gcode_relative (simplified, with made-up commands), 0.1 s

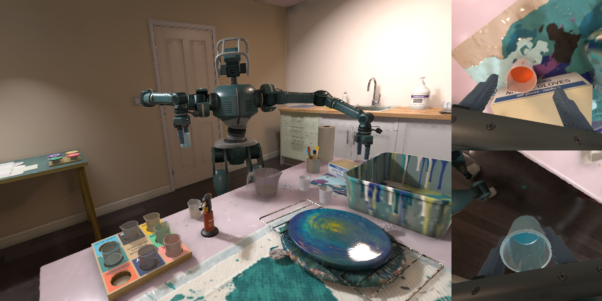R 369 -330 288, 0 0 -100, 94 -33 0, 55. L 392 654 112, 1 0 -100, 97 -26 1, 87. Base. Camera 1558 -251 539, -96 11 -26, 13 99 -7

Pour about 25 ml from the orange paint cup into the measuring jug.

T1 G91 G1 X0.0 Y0.0 Z0.0 A0.0 B0.0 C0.0 S48.5
T2 G91 G1 X-2.7 Y-2.0 Z0.2 A0.5 B0.2 C-0.5 S86.8
